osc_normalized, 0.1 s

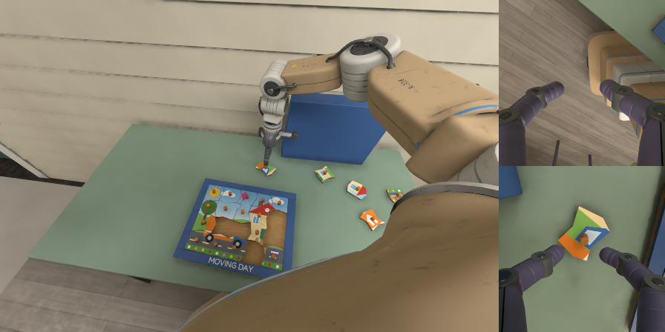R 459 -350 73, 0 0 -100, -71 71 0, 35, tips 0 -26 146, 0 25 147. L 319 288 327, 0 -1 -100, -4 -100 1, 35, tips 0 26 146, 0 -26 146. Base. Head -31 52. Camera 86 -39 628, 53 -32 -78, -52 -85 0

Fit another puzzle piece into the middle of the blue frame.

[-0.001, 0.006, -0.036, 0.000, 0.000, 0.000, 0.49, 0.000, 0.019, 0.000, 0.000, -0.019, 0.000, 0.000, 0.000, 0.000, 0.000, 0.000, 0.000, 0.44, 0.000, 0.000, 0.000, 0.000, 0.000, 0.000, 0.000, 0.000, 0.000, 0.000, 0.000]
